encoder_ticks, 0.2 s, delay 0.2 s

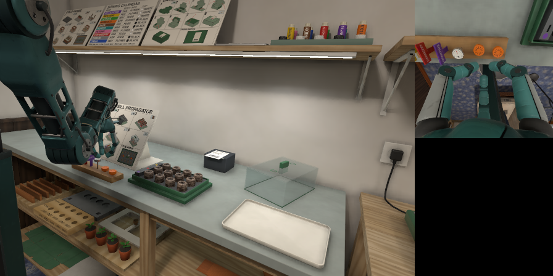R joints -98 23 101 19 -88 155, -21 452 108, 0 -1 -100, 62 -78 0, 23, tips 0 -20 152, 17 10 153, -17 10 153. Torso joints 727. Base. Camera 474 -395 421, -9 97 -24, 99 11 7
932,2311,3196,2264,1041,3817,23,0,-20,152,17,10,153,-17,10,153,727,0,0,2048

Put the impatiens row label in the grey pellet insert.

855,2436,2976,2317,1103,3709,24,0,-20,153,17,10,153,-18,10,153,727,0,0,2048
